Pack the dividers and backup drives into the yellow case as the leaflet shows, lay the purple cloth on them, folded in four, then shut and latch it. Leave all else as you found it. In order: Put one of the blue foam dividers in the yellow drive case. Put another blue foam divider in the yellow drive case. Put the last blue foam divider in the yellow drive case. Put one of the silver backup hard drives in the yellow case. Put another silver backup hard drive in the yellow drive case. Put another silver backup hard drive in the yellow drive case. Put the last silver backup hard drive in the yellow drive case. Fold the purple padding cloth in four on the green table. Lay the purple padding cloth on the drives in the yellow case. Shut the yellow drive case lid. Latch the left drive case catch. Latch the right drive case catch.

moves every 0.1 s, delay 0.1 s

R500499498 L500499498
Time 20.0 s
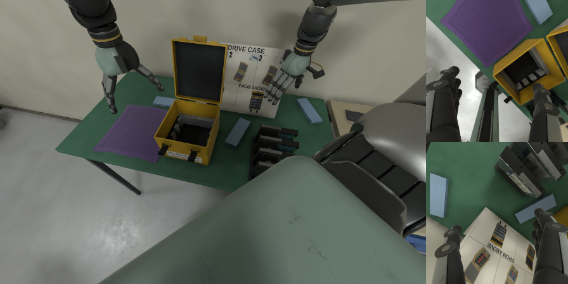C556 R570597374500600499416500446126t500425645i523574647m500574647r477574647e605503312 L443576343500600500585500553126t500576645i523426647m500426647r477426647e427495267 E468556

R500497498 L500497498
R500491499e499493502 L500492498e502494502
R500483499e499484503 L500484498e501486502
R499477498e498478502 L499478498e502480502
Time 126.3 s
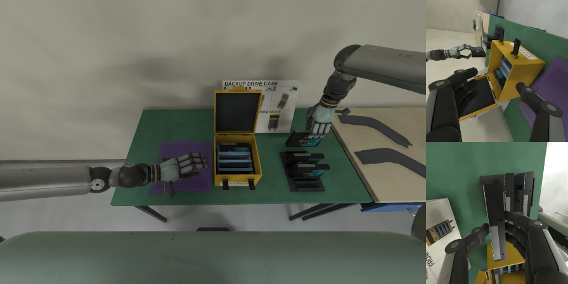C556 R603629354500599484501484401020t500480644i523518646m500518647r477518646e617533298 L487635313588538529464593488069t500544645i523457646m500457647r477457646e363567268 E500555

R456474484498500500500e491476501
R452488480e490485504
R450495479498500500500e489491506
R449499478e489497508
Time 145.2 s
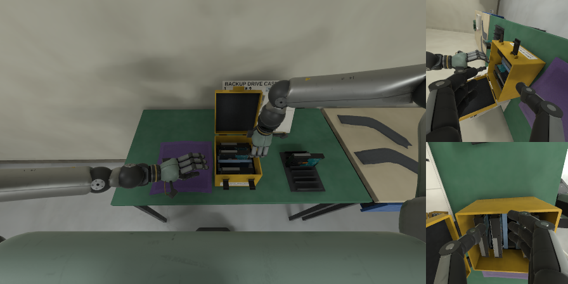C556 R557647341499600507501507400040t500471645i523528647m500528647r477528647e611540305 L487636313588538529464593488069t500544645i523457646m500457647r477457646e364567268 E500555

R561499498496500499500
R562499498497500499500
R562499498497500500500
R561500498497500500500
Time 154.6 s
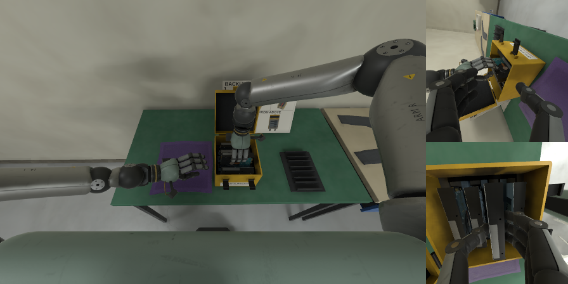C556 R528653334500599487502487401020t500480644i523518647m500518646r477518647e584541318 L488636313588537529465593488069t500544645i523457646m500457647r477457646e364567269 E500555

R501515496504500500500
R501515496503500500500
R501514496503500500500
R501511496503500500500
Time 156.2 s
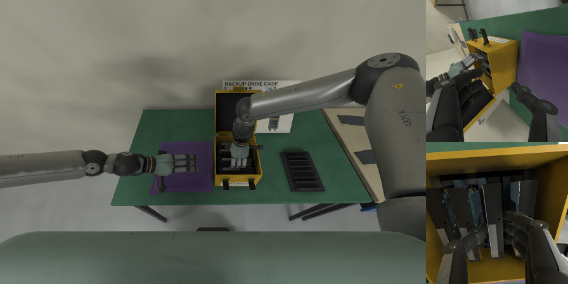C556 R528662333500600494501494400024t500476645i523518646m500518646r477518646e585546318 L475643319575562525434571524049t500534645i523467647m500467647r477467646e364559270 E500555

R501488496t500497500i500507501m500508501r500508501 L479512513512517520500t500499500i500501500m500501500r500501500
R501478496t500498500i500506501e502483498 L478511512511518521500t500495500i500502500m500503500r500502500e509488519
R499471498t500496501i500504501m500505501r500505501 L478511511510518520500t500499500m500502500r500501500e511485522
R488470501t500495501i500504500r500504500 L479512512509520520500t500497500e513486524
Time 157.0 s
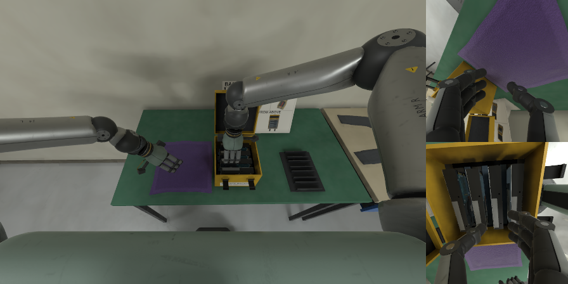C556 R513647334500600496501496400039t500471645i523528647m500528647r477528647e571537320 L454655331540591513440516578036t500527644i523473646m500473646r477472646e373550287 E500555

R445506507 L480512512503523517500m500499500e519500524
R449517507503500501500 L480512512502524517500e522500524
R455529507 L479512511500523516500e522501523
R460536507502499500500 L481511512499522515500e523504522
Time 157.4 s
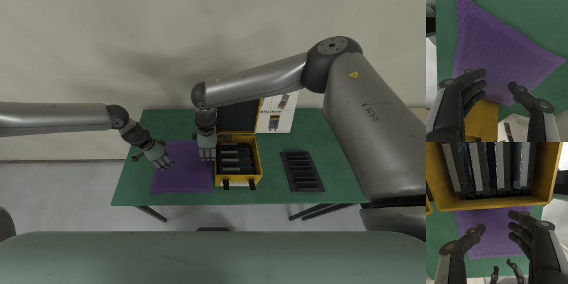C556 R488654338500600498501498400040t500470645i523528647m500528647r477528647e549545321 L443662337516599505473500596039t500529645i523472646m500472647r477472646e382549296 E500555

R466538506502499500500 L484512510498519513500e523504521
R474535504502500501500 L487514507498515511500
R484531502 L491517504499511508500
R494525501 L496518501500506504500e509519506
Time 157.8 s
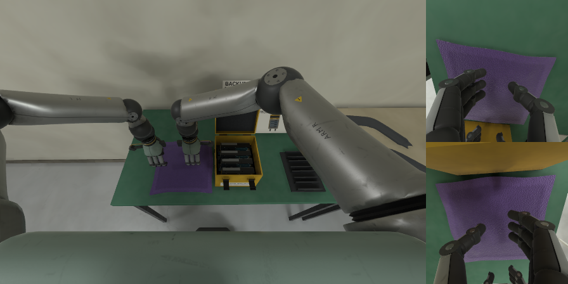C556 R476668340500600500502500400040t500470645i523528647m500528647r477528647e534557317 L437668340502600500496500600039t500529645i523472646m500472647r477472646e390551303 E500555

R500519500e495521496 L500517500e503521500
R502510499e501515498 L500511498
Re500509500
hold
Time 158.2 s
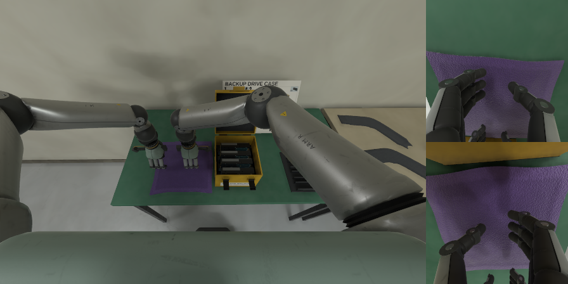C556 R475675340500600500502500400040t500470645i523528647m500528647r477528647e533563316 L436674341500600500499500600039t500529645i523472646m500472647r477472646e390556303 E500555

hold
R501499499
hold
L502499499
hold
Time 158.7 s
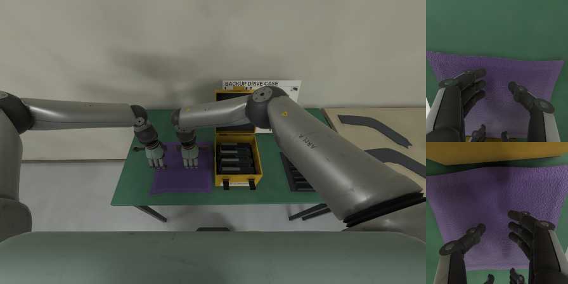C556 R475675341500600500502500400040t500470645i523528647m500528647r477528647e533563316 L436674341500600500499500600039t500529645i523472646m500472647r477472646e390556303 E500555

L502499499
hold
hold
L501500499
L501507499
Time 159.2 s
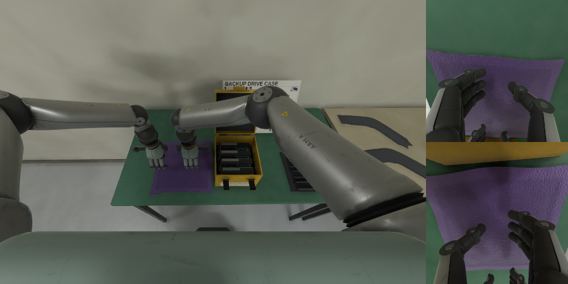C556 R475675341500600500502500400040t500470645i523528647m500528647r477528647e533563316 L437674341500600500499500600039t500529645i523472646m500472647r477472646e391556303 E500555

L502514500
L503519500
L504520500500501500500
L503519499
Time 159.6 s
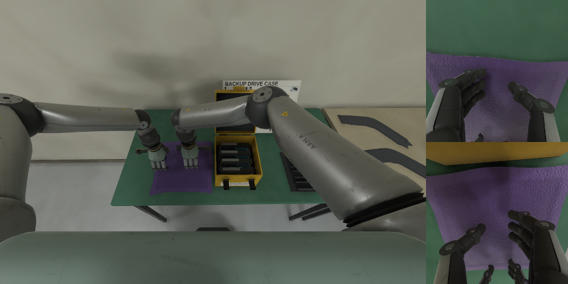C556 R475675341500600500502500400040t500470645i523528647m500528647r477528647e533563316 L438682341500600500499500600039t500529645i523472646m500472647r477472646e393561305 E500555

L502516499
L502511499
L502507499t500499501i500501501m500501501r500501501
L501504499500500500500t500496501i500504501m500504501r500503501
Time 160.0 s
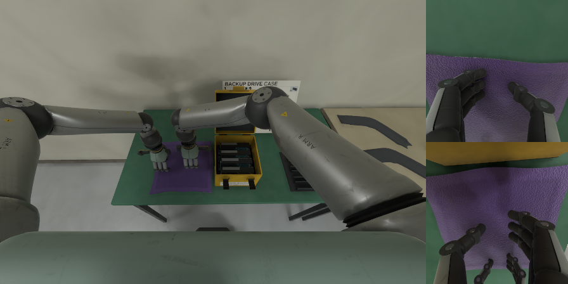C555 R475675341500600501502501400040t500470645i523528647m500528647r477528647e533563317 L437683343500600500500500600039t500529645i523472646m500472646r477472646e394563307 E500555

L501503499r500504501
L501502498t500495500i500505500m500505500
Lt500495500i500505500m500505500r500505500
L501501497t500494500i500505500m500505500r500505500
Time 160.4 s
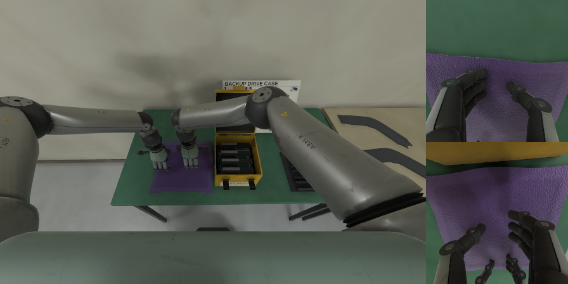C556 R475675341500600500502500400040t500470645i523528647m500528647r477528647e533563316 L438683342500600500499500600031t500525645i523476647m500476647r477475647e394562305 E500555

Li500505500m500505500r500505500
L501501499t500495500i500505500m500505500r500505500
Lt500495500i500505500m500505500r500505500
Lt500495500i500505500m500505500r500505500
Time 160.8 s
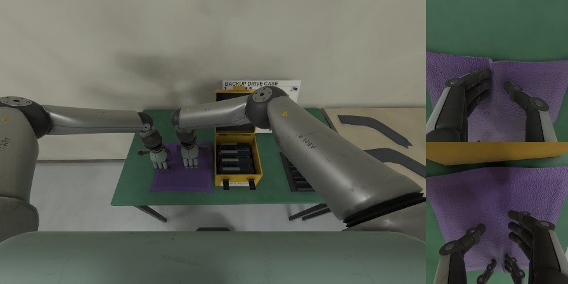C556 R475675341500600500502500400040t500470645i523528647m500528647r477528647e533563316 L438683342500600500499500600020t500520645i523482646m500482646r477481646e394562305 E500555

Lt500495500i500505500m500505500r500505500
Lt500495500i500505500m500505500r500505500
Lt500495500i500505500m500505500r500505500
Lt500495500i500505500m500505500r500505500
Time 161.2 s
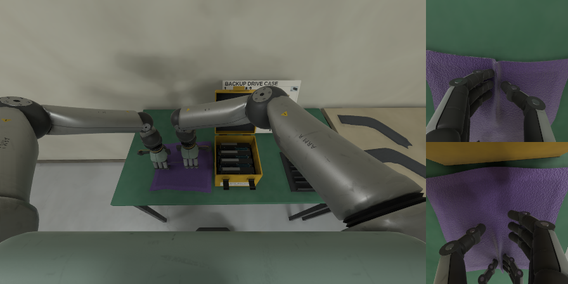C556 R475675341500600500502500400040t500470645i523528647m500528647r477528647e533563316 L438683342500600500500500600009t500514645i523488646m500488646r477487646e394562305 E500555

Lt500495500i500505500m500505500r500505500
Lt500494500i500505500m500505500r500505500
L500502498t500494499i500505500m500505500r500505500
Lt500498499i500505500m500506500r500505500
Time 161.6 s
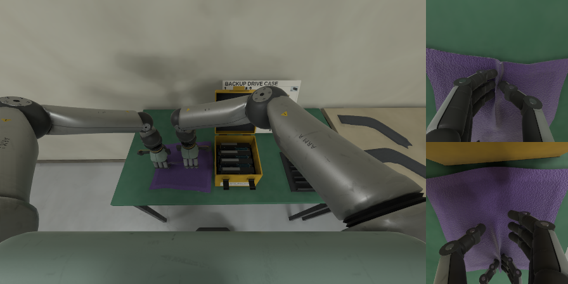C556 R475675341500600500502500400040t500470645i523528647m500528647r477528647e533563316 L438683342500600500499500600004t500512646i523493647m500490647r477491647e394562305 E500555

L500502498t500499499i500505500m500502499r500505500
L500501498i500505500m500501499r500506500
Li500505500r500506500
Lt500497499i500501499m500502499r500502499
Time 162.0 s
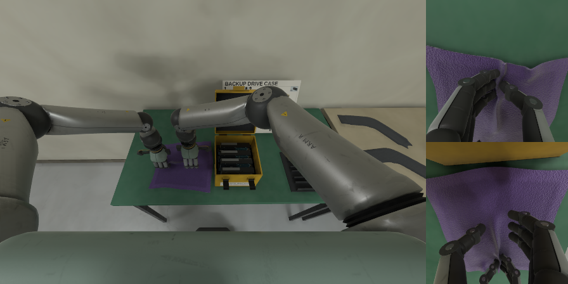C556 R475675341500600500502500400040t500470645i523528647m500528647r477528647e533563316 L438683342500600500500500600005t500513646i523497647m500491647r477495648e394562305 E500555

Lt500493497i500503498m500504499r500503498
Lt500489495i500504497m500506498r500505497
Lt500486494i500506497m500508497r500506497
Li500505498
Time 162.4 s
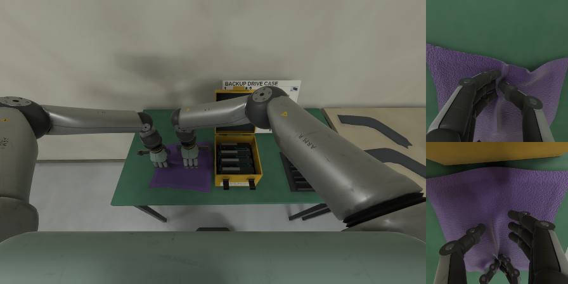C556 R475675341500600500502500400040t500470645i523528647m500528647r477528647e533563316 L438683342500600500500500600003t500512645i523499646m500491647r477497646e394562305 E500555

hold
Lt500488495
hold
L499501499
L493498499
L485496499
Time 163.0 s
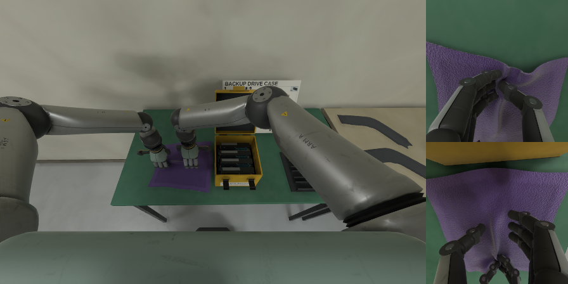C556 R475675341500600500502500400040t500470645i523528647m500528647r477528647e533563316 L436682342500600500500500600003t500511645i523500645m500490647r477498645e393562305 E500555

L478495499
L475494499
L478495499
L484496499
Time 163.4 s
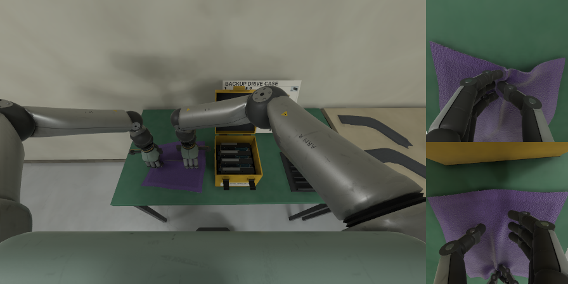C556 R475675341500600500502500400040t500470645i523528647m500528647r477528647e533563316 L427681341500600500500500600002t500510645i523501645m500490647r477498645e388560300 E500555

L491497499
hold
hold
hold
R501503498
